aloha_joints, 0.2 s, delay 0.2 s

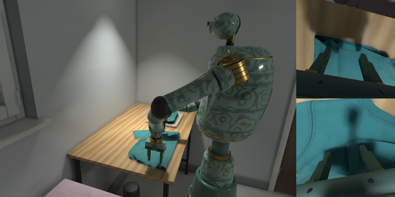R joints 14 -3 0 76 143 108 30, 412 -224 43, -1 -1 -100, -89 -45 1, 60. L joints 66 23 -121 86 78 -59 0, 360 134 43, 1 0 -100, 100 -9 1, 60. Torso joints 486. Base. Camera 165 1044 704, 25 -92 -30, -96 -26 2
[1.153, 0.399, -2.108, 1.494, 1.354, -1.028, 0.008, 0.55, 0.244, -0.046, -0.003, 1.331, 2.492, 1.877, 0.518, 0.55, 0.486, 0.000, 0.000, 0.000]

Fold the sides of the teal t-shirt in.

[1.205, 0.430, -2.104, 1.580, 1.380, -1.077, 0.046, 0.55, 0.233, -0.022, -0.033, 1.432, 2.455, 2.006, 0.473, 0.55, 0.486, 0.000, 0.000, 0.000]
